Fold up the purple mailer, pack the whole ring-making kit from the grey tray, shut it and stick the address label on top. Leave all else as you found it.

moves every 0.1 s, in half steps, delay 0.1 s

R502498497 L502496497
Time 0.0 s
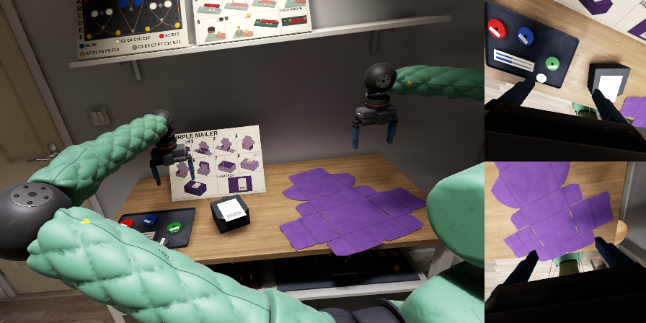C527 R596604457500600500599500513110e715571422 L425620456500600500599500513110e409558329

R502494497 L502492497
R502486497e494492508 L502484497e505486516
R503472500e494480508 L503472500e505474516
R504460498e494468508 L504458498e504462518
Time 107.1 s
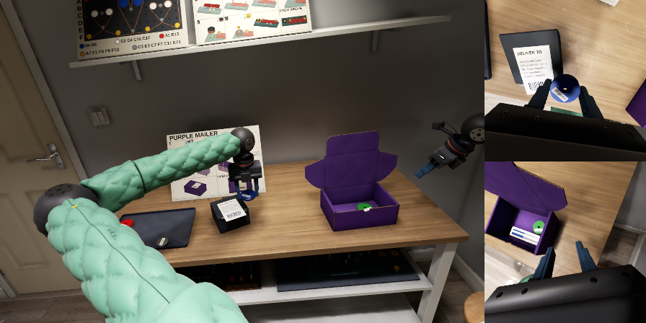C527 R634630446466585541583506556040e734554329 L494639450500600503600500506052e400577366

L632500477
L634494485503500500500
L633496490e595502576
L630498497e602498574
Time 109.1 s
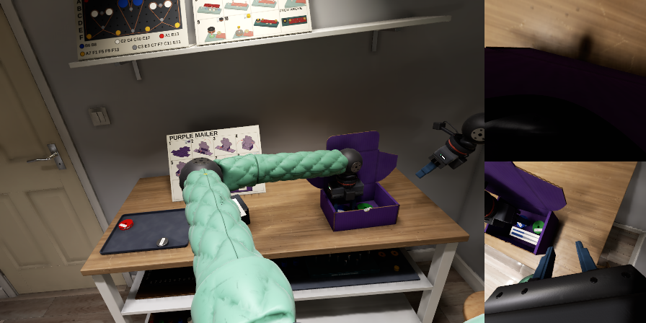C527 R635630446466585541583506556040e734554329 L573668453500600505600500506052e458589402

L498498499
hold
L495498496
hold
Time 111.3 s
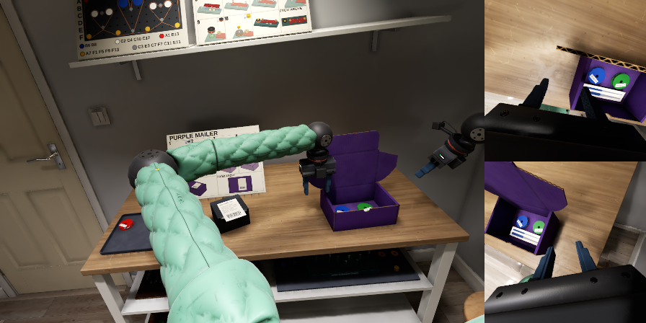C527 R634630446466585541582506556040e734554329 L543640448500600505600499506062e433576391

L368494483497500500500e410504440
Re494502515 L364496485e413508432
L364498485e417508430
L365504484e426516432
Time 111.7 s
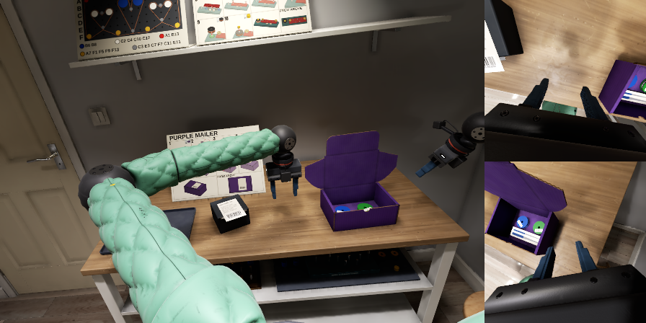C527 R634630445466585541583506556040e734555329 L512640444500600504600499505062e406576372

L366494485497500500500e428508429
L366498485e434508428
L365502484e440510427
L366498485499500502500e446508429
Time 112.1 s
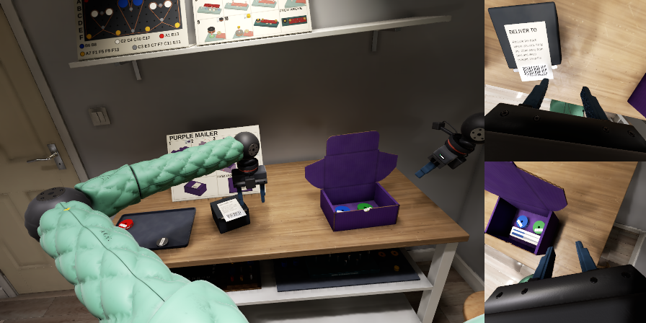C527 R634630446466585541583506556040e734554329 L483640441501600503600499505062e390578354

L365498484e450506427
L368500483497500500500e458508433
L368504483e460514433
L366508485e463510432
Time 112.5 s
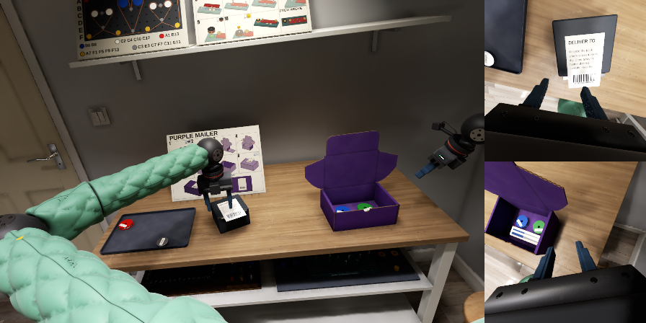C527 R634630446466585541583506556040e734554329 L455641438501600502600499505062e378579336

L375526484499500502500e472510444
L384546485
L388560486
L390560487
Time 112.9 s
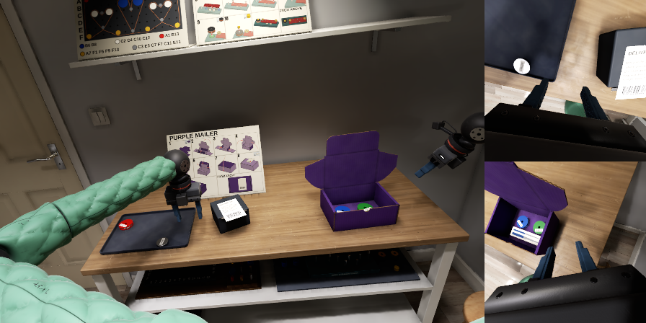C527 R634630446466585541583506556040e734554329 L429650435500600501600499505062e372582322

L388554486499500502500
L391544486
L414530488500500500500
L459510492
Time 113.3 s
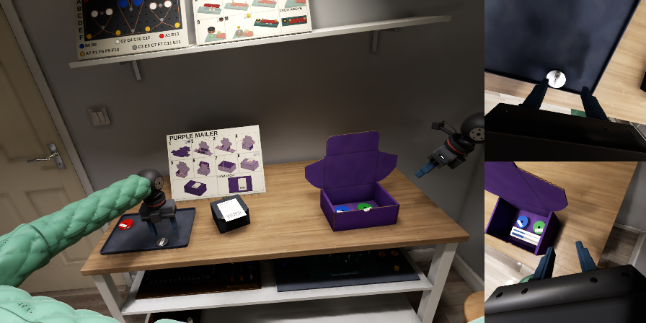C527 R634630446466585541583506556040e734554329 L408660433500600500600500505062e369584314

hold
L503496500
hold
L501508498
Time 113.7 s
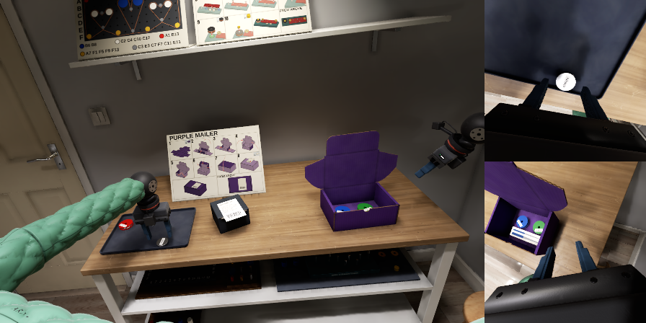C527 R634630446466585541583506556040e734555329 L406661433500600500600500505062e369585312

L502528497
L502538497
L501530498
L501516498
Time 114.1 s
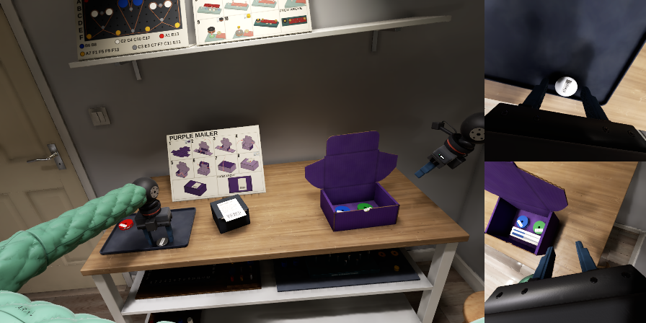C527 R634630446466585541582506556040e734554329 L406668432500600500600500505062e369586313

L502504497
hold
hold
hold
hold
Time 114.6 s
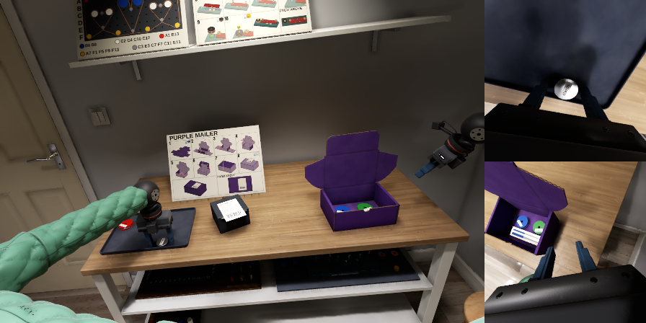C527 R634630446466585541583506556040e734554329 L406669432500600500600500505062e369586313

L503496500
L504494501e506496519
Le506494519
L504494498
hold
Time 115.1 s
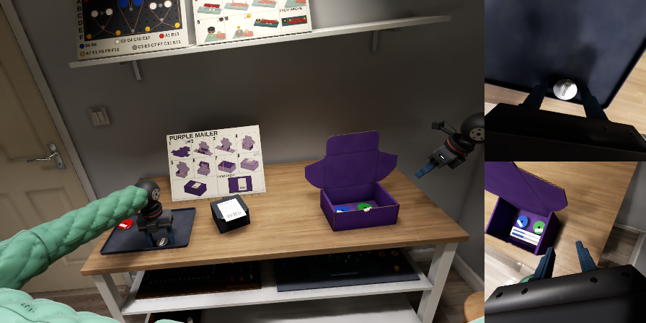C527 R634630446466585541583506556040e734555329 L406669433500600500600500505062e369585314

hold
L501496498500500500471
hold
hold
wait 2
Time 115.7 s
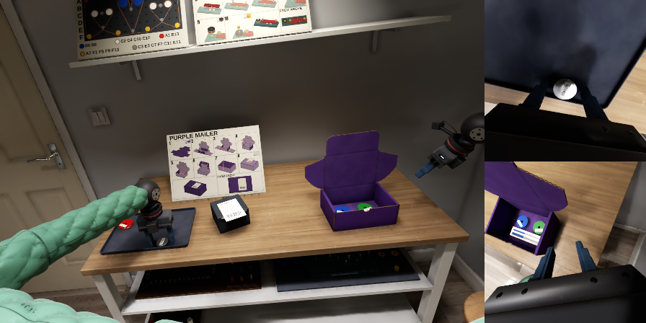C527 R634630446466585541583506556040e734554329 L406669433500600500600500505062e369585314

hold
hold
hold
L502492497
L502464497
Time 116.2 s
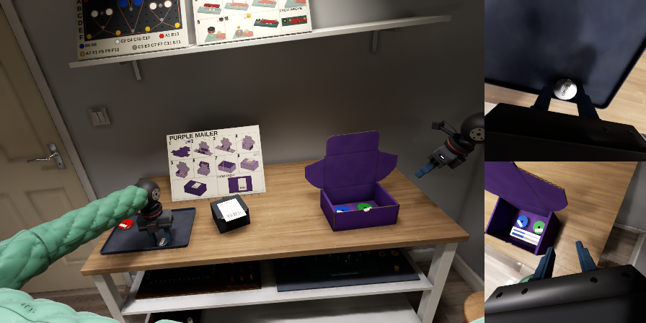C527 R634630446466585541583506556040e734554329 L406668433500600500600500505041e369585314

L507430498500500500490
L532416501
L564418505
L594434508
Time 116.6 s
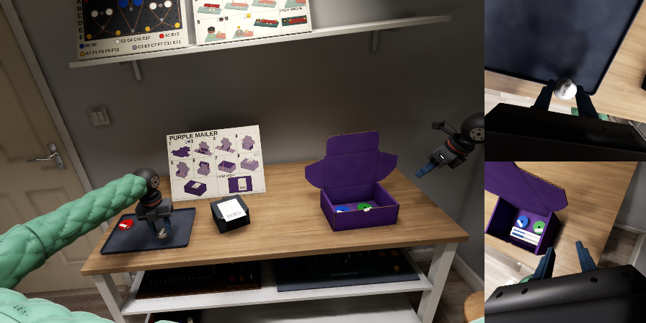C527 R634630445466585541583506556040e734554329 L413654433501600500600499505041e369583314

L612442511502500501500
L622452511e528486569
L624460511e532482574
L630470510501500498500
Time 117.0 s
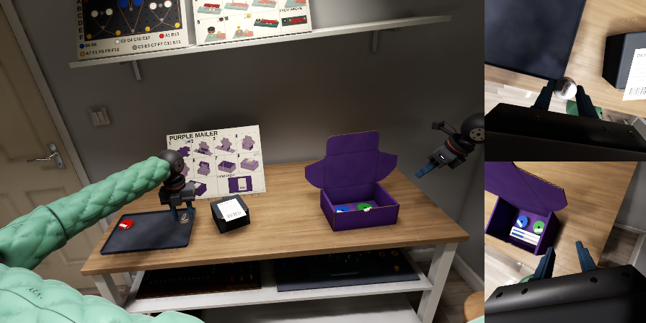C527 R634630446466585541583506556040e734554329 L437644436500600501600500505041e374580326

L627480510
L630484513503500500500
L629490512e551490588
Re493502512 L632492511
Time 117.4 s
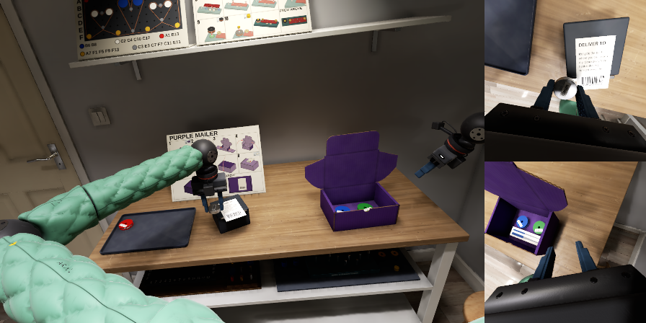C527 R634630446466585541583506556040e734555329 L464641439500600502600500506041e382579341

L633490512
L633490512501500498500
L632496511503500500500
L632494511
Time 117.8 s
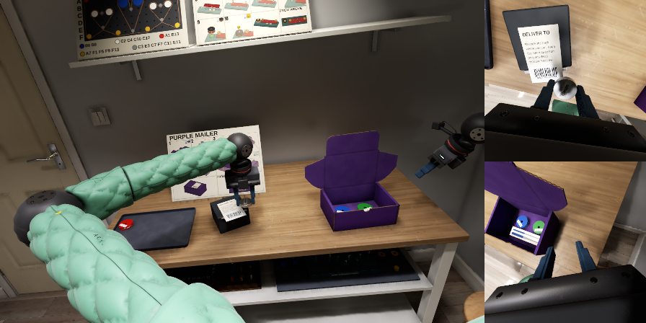C527 R634630446466585541583506556040e734554329 L488640442500600503600500506041e391577355

L630492510
L630492510e588500586
Re492504514 L630494510503500500500e594496585
L627496510e597498578
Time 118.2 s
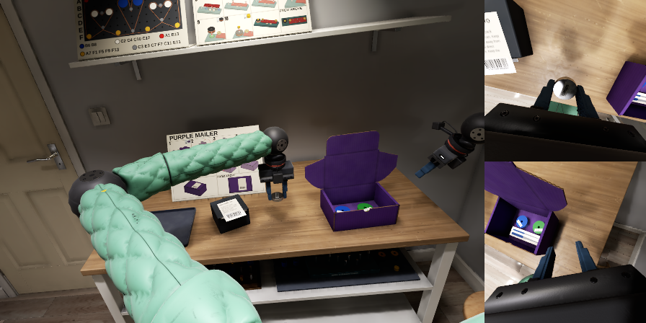C527 R634630446466585541582506556040e734553329 L519639445500600504600500506041e412576377

L628498509e604504575
L631492508e610500573
L630498507e612504567
L628498509e614504561
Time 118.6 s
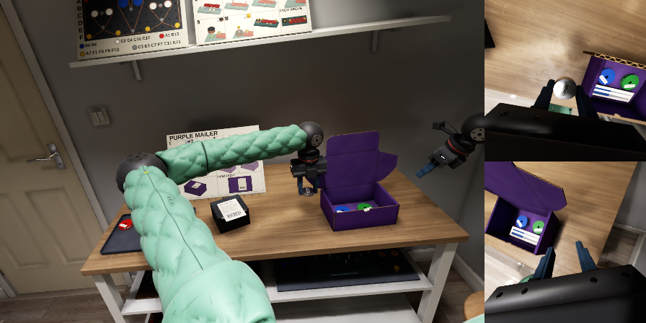C527 R634630446466585541583506556040e734554329 L547639448499600504600500506041e433575391

L626498509e616508555
L625496506e620512550
L627498508e622512544
L624502508e624514538
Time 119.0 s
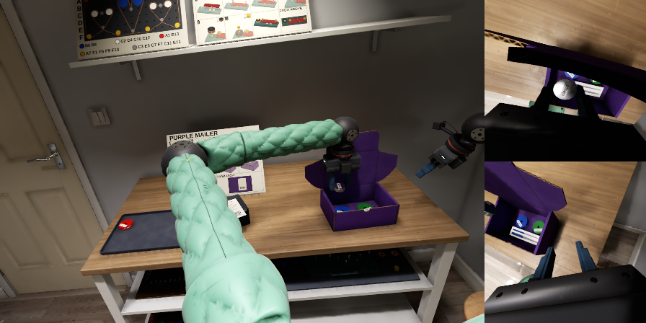C527 R634630446466585541582506556040e734554329 L570640450499600504600501506041e451575399

L624508508504500498500e628514533
L590538507e596532522
L551570508e565550514
L517592508e535556506
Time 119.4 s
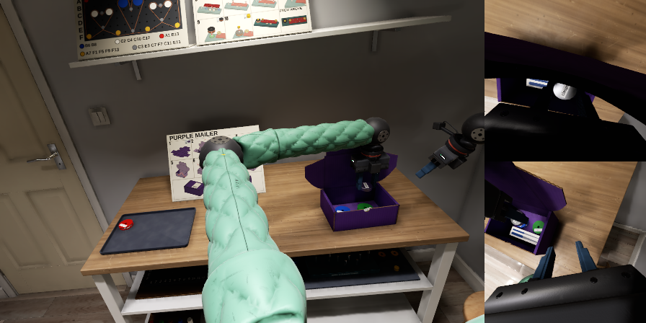C527 R635630446466584541582506556040e734554329 L593645452499600505600500506041e473577406

L501598506
L498572503
L498548499
L498518499
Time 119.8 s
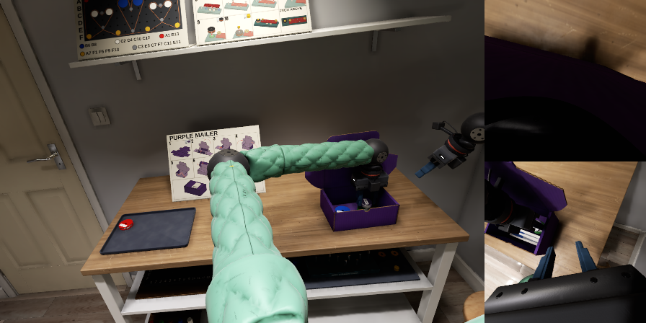C527 R634630446466585541583506556040e734554329 L594663454500600506600500506041e477587406

L497506498
hold
hold
hold
hold
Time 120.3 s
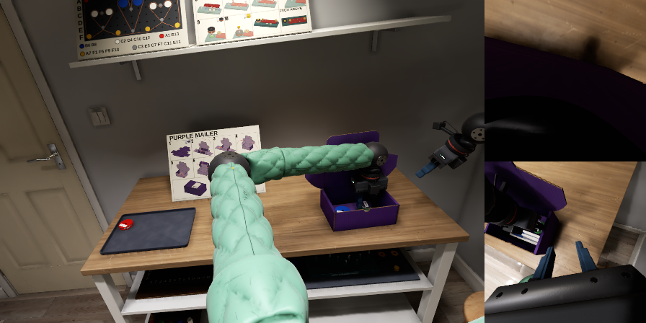C527 R634630446466585541583506556040e734554329 L594665454500600506600500506041e477589406

L497496498
L495498496
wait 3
L498496499500500500511
hold
